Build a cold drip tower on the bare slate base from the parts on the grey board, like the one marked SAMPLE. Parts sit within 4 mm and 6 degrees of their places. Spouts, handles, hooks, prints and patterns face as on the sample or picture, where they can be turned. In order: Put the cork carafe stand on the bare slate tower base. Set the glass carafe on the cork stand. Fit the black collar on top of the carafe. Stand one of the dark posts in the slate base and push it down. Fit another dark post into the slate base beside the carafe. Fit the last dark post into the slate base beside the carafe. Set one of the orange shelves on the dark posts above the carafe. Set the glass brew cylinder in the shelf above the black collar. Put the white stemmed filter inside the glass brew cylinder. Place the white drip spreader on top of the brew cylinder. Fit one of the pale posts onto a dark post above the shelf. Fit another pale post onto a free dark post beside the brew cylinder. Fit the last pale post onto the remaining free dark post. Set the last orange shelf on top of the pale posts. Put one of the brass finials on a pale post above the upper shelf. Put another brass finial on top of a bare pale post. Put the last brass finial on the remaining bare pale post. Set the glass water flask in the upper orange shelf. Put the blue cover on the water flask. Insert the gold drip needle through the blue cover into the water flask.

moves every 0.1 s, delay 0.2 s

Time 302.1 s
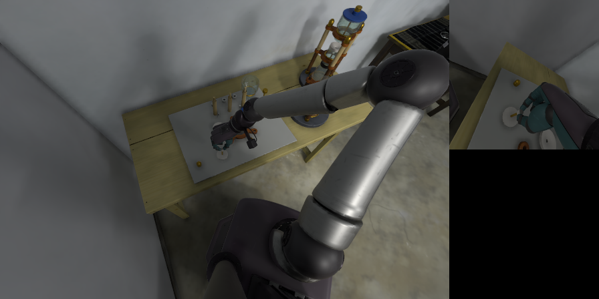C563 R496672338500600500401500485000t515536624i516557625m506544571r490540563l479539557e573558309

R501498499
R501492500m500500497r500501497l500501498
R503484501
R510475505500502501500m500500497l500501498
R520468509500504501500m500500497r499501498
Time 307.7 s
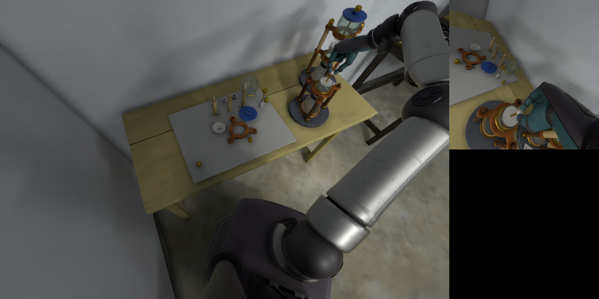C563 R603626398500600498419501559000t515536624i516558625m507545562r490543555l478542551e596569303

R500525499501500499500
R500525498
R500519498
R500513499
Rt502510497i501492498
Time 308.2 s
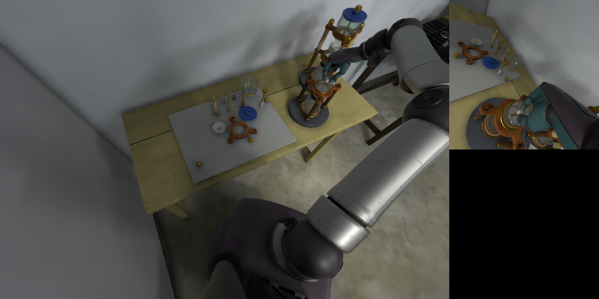C563 R603637398501600499419502559000t515536624i516558625m507545562r490543555l478542551e597571303

hold
R499500499
hold
hold
R500498499t500506498i501493498
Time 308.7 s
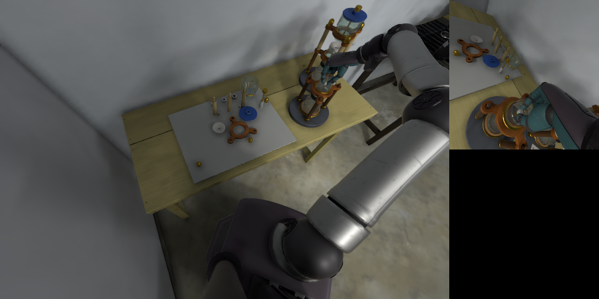C563 R603640398501600499419502559000t516537624i516558626m507545562r490543555l478542551e598572303

Rt500502499i500498499
Rt500499500i500501500
Rt500497500i500503500
hold
hold
R499499499
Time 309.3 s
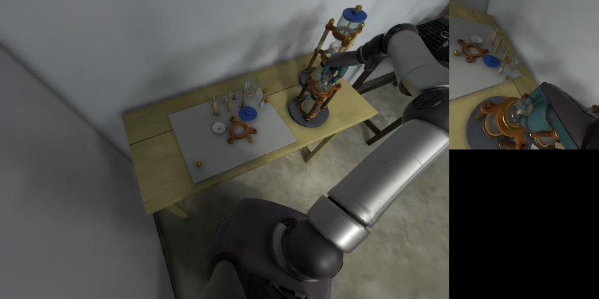C563 R603639398501600499419501559003t516535624i516559626m507545562r490543555l478542551e598572303

Rt500497500i499505500
Rt500496500
Ri498506500
Rt500495501i498507501
hold
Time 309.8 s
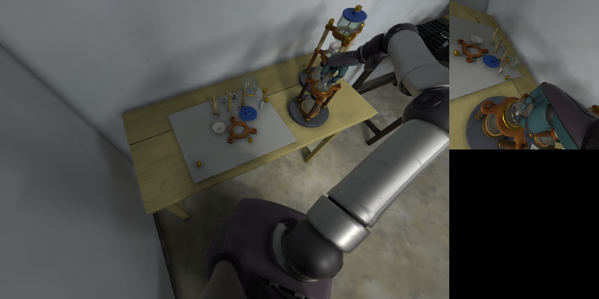C563 R603639398501600499419501559003t516534624i516560625m507545562r490543555l478542551e598572303

Rt500494501i498508501
Ri498508501
Ri498508502
Rt500496501i499506501m500498511r500497510l501497509
Rt500502500i500498500l501497508
R499500499t500506499i501494498m500500505r500499504l501499504
R499494499i501494498m500500497r500500497l500500498
R496486498500499500500t500504499m500500498r500500498l501500498
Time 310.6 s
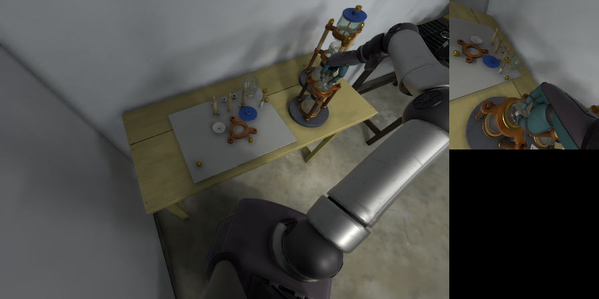C563 R603639398501600499419501559002t516534624i516561625m507543572r490540564l479539558e598572303

R485480495500495500500t499493501i499507501
R470481492500490500500t499477502i498523503m499500502r500500502l500500502
R453488488500485500500t499467502i498532502m499500502r500500502l500500503
R442495485500482500500t500473501i499525501m500500502r500500502
R435503483500480501500i500513499m500500504r500500502l500500502
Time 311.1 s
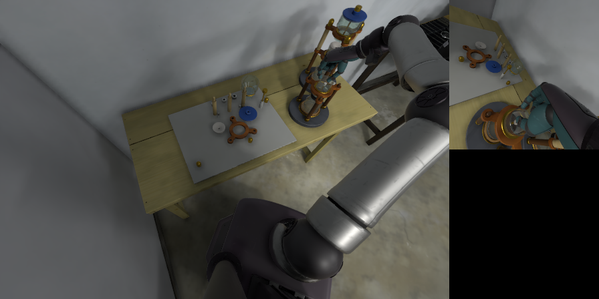C564 R596632395501600499415501552016t515525624i515570626m506543570r490540562l479539557e596567300

R433509482500479501500r500500502
R433514482500479501500r500500502
R434517483500479500500
R434519483500479500500
R435520483500479500500
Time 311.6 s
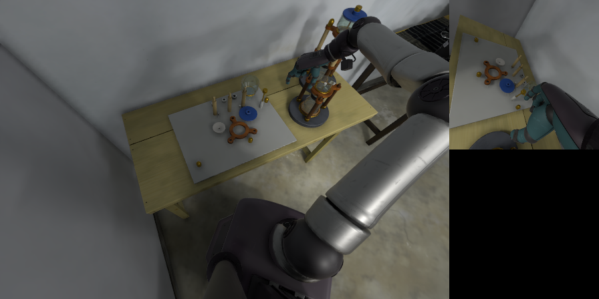C563 R569636390501600500403501525047t515504625i515589625m506543574r490540566l479539559e591562301

R435522483500480501500
R436523483500480501500
R437525483500480501500
R438525484500480500500
R438526484500480500500
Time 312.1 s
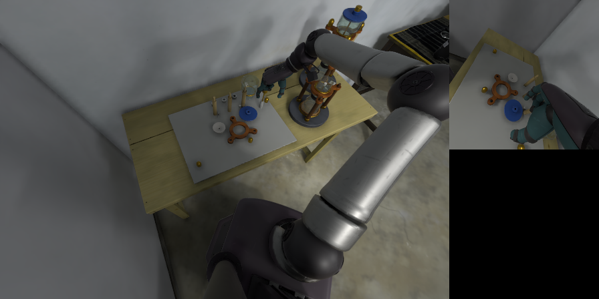C563 R541646383501600500400501495047t515504625i515589625m506543574r490540566l479539559e585562307

R439528484500481500500
R439529483500481501500
R440531483500481501500
R442533484500482501500
R446535486500483501500
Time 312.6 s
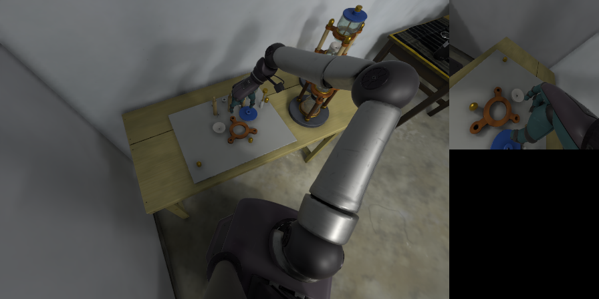C563 R514658376501600500406500466047t515504625i515589625m506543574r490540566l479539559e575568317

R456534488500486501500
R468531491500489500500
R481526494501494500500
R490520496501497500500
R496512498
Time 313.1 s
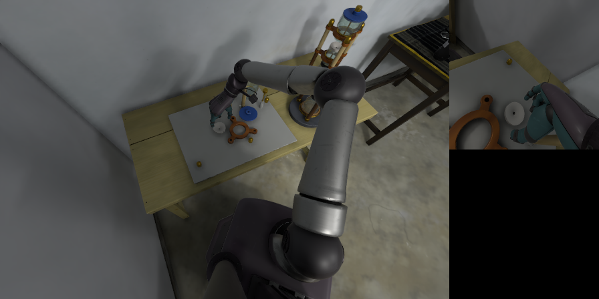C563 R494673372500600499416500446047t515504625i515589625m506543574r490540566l479539559e563579327

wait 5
R501499499
hold
hold
R501504498
R501510498t500503499i500494500
R501515498500499500500
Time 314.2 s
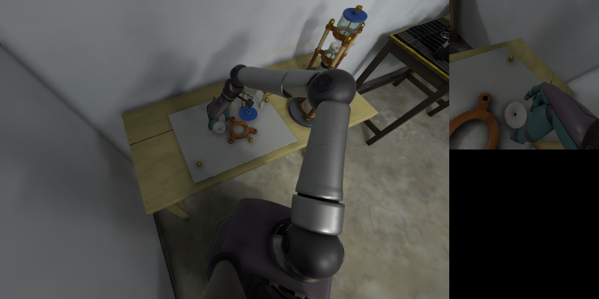C563 R492677371500600500417500445047t515504625i515589625m506543574r490540566l479539559e560583329

R501515499t500503500i500494501
R501510499t500505500i500494500
Rt500505500
Ri500501500
Rt500501500i501498500
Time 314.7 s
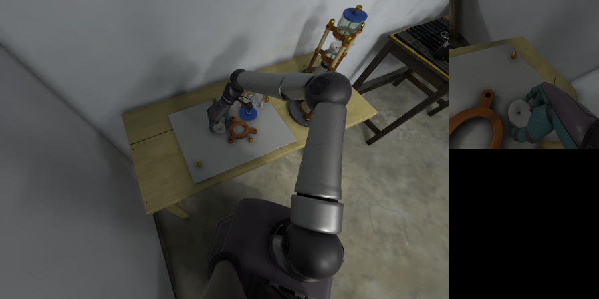C563 R492682371500600500417500444040t515508624i515582626m506543574r490540566l479539559e560586330

Rt500505500i501493500m500500499r500500499l500500499
Rt501509500i501488499m500500497r500500497l500500497
Rt501512500i501488499l501500497
Rt501513499i501488499m500500497r500500497
Rt501513499m500500497r500500497l501501498
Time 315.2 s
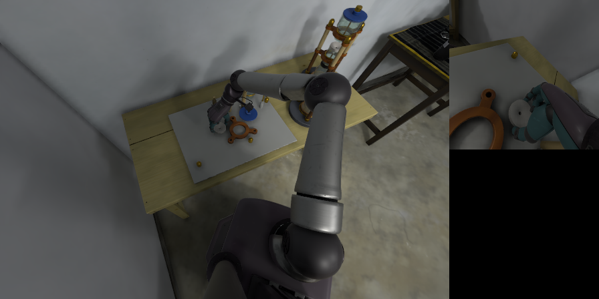C563 R492683371500600500417500444036t515510624i515580625m506543572r490540564l478539557e560586330

Rm500500497l500500498
Rm500500497r500500497l500500498
R500498499m500500497r500500497l500500498
R501491499
R503483500500501500500i501487498m500500497r500501497l500501498
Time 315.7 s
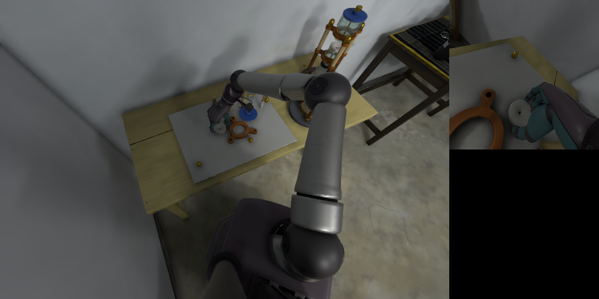C563 R492683371500600500417500444035t515512625i515580626m506543568r490540560l479540554e560586330

R511472501500504500500
R522464504500507500500
R536459507500511500500t500512499m500501498r499501499l500501499
R546458510500514500500
R554460512500517500500
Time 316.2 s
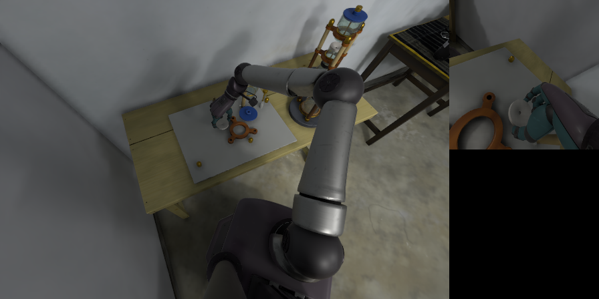C563 R497673372500600500414500448035t515511625i515579625m506543564r490541557l479541552e563581327

R557461512500518501500i501488499m500501499r500502499
R560464513500519500500
R561466513500519500500
R562468514500520500500
R562469514500520500500
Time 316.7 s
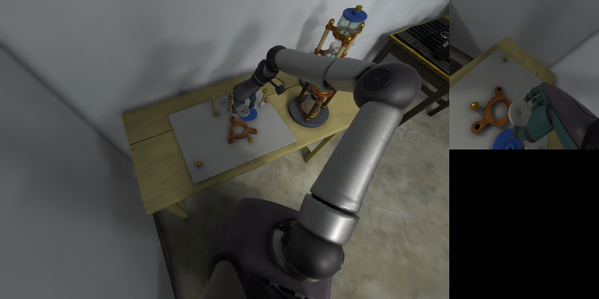C563 R520657377500600500404500472036t515511625i515580625m506545562r490543556l478542551e576569317

R562470514500520500500
R563471513500520500500
R564473513500520500500
R565474514500520500500
R564475514500520500500
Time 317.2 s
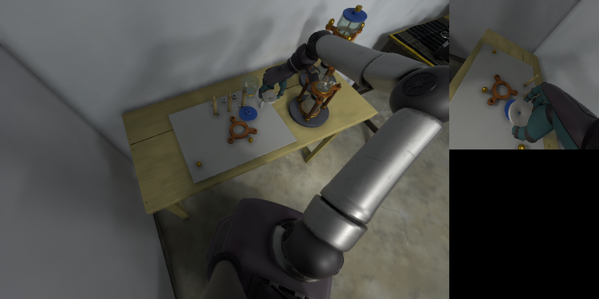C563 R547644384499600500400499502036t515511625i515580625m506545562r490543556l478542551e586563306

R564476514500521500500
R565478514500521499500
R566479515500521499500
R565482515500520500500
R563486514501520500500
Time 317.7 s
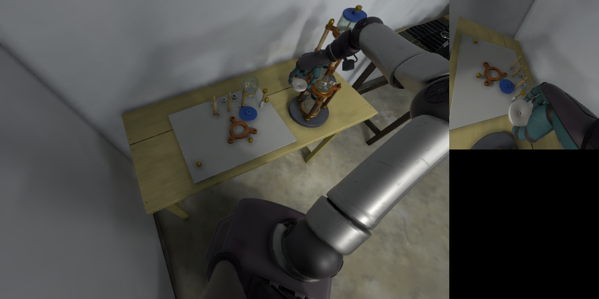C563 R575634390500600500405500532036t515511625i515580625m506545562r490543556l478542551e592562300

R555492512501518500500
R546498509500515499500
R531505507500510499500
R520509504500506499500
R509508502
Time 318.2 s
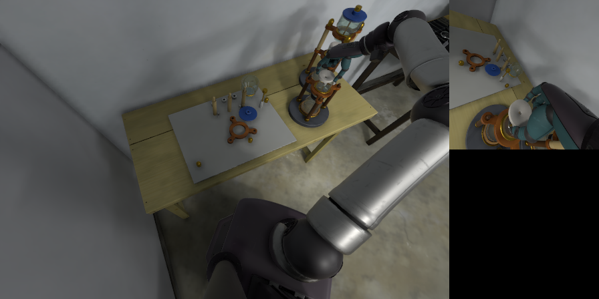C563 R599630396499600500417499556036t515511625i515580625m506545562r490543556l478542551e596566300

hold
hold
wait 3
R499499499
hold
hold
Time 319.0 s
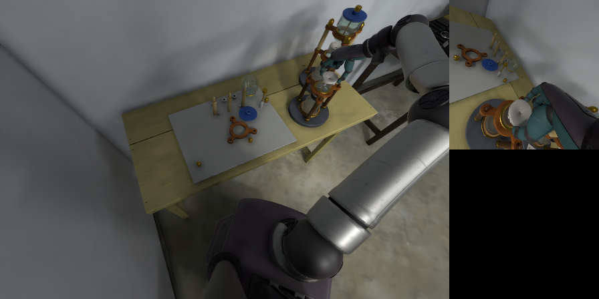C563 R603632397500600500419500559036t515511625i515580625m506545562r490543556l478542551e598569301

R498500500
R498501501499501501500
R498502502
R499503502
R499504501
R499505500
R500506499
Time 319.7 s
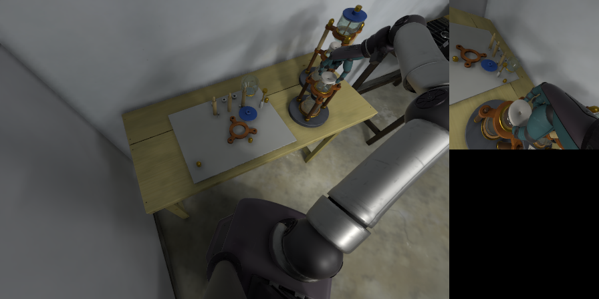C563 R602633398499600499420500560036t515511625i515580625m506545562r490543556l478542551e597570302

R500506498
R500505498
hold
hold
Rt500509499i501491499
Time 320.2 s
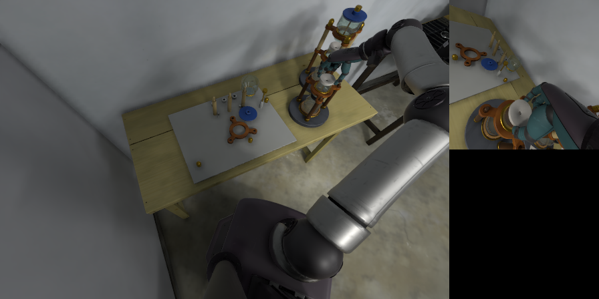C563 R602636398499600499420500560036t515511625i515580625m506545562r490543556l478542551e598571303

R500499499t500503500i500497500
Rt500499500i500501500
Rt500497500i500503500
Rt500495500i500505500
Rt500493500i500509500m500499505r500498504l500499501
Rt500496500i500506500m500498507r500499503l501498505
R499498499t500499500m500498508r500498507l500499504
R499494499m500500506r500500504l500499503
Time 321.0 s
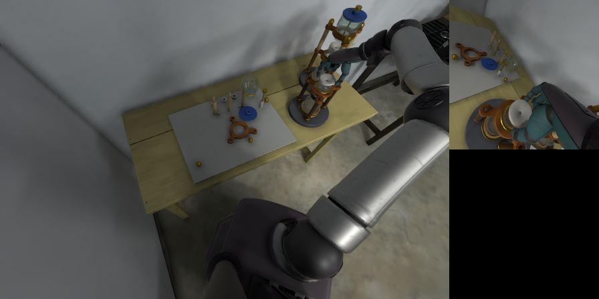C563 R602636398499600499420500560045t515506624i514586626m506545563r490543556l478541551e598571303

R500489499m500501505r500499503l500500502
R500486499r500500502
R500486499m500500502r500500502l501500502
R500490499r500500502
R500494499r500500502l500500502
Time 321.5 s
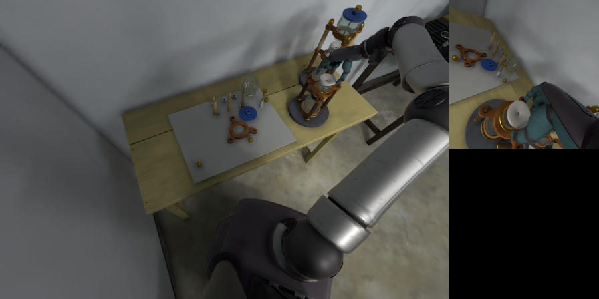C563 R602633398499600499420500560047t515505624i514589625m506544574r490541563l478540556e597570302

Rl500500502
Rr500499501
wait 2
Rt500498500i501502500m500500504
Rt500493500i504508500m499504521
Rt500488499i506511500m499525542
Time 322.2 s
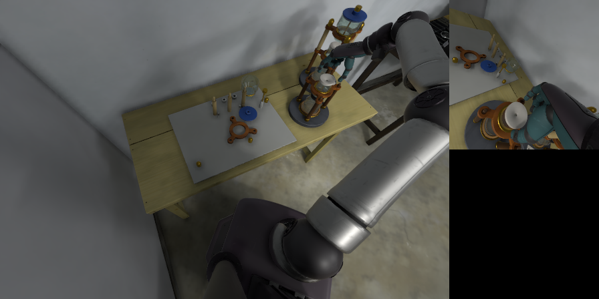C563 R602631398499600499420500560047t515505624i514589625m506544574r490540566l478540559e597570302

Rt500486499i506511500m500549544
Rt500490499i506509499m501557528
Rm501537508
Ri502503499m501519500
hold
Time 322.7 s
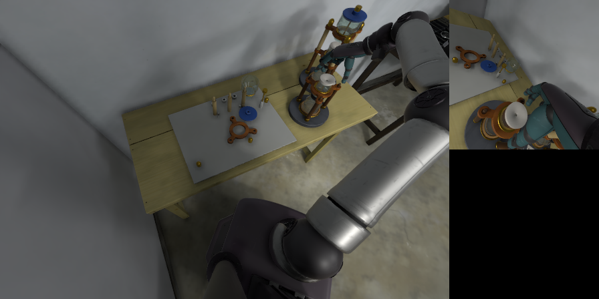C563 R602631398499600499420500560091t515489623i522603625m506587625r490540566l478540559e597570302

R499498499t500505501i500495501m500493500
R496494499500499500500t500516501i500487501m500488500
R491489500i500489500m500488500
R480488501500497500500t500512500m500488500
R468491502500496500500t500511500i500493499m500488500
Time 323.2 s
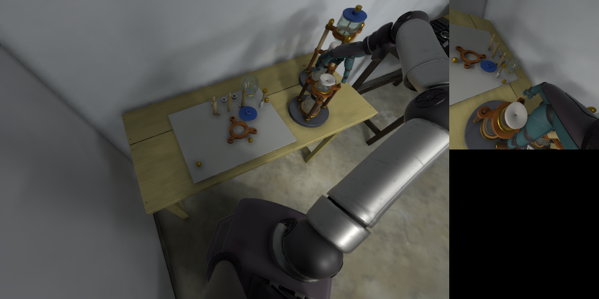C563 R602630398499600499420500560088t515495624i524598627m506598625r490540566l478540559e597569302

R453497504500494501500t500514500i500489500m500488500
R443502505501493501500t500513500i500488500m500488500
R437506505501492501500t500510500i500488500m500488500
R436509505501492501500t500509500i500488500m500488500
R436511506501492501500t500507500i500489500m500495500
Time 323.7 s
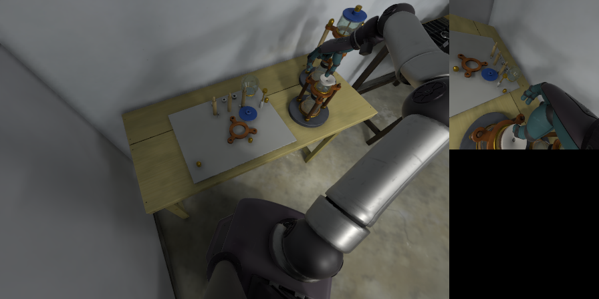C563 R587628400499600499416499554050t515516624i524582626m506580625r490540566l478540559e592565303

R436513506501492501500t500503500i500494500m500496500
R436515506501491501500t500499500i500499500
R437516505501492501500t501504499i500498499m500496499r500500499l501500499
R438518505501492501500t501500500i500499500m500499500r500500501l500499500
R439519505501492501500t500504499i500497499m500499499r500500499
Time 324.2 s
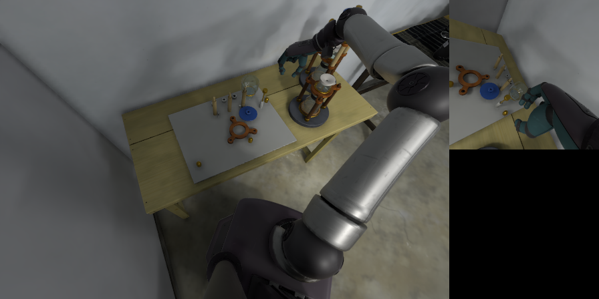C563 R560633403498600500410498543030t515524625i524569626m506568625r490540566l478540559e585564308

R441520505500492501500t499500500i500500501m500501500r500500501l500500501
R444521505500493501500i500501500
R452521504501494501500t500499501m500501501
R462521502501495501500
R475519501
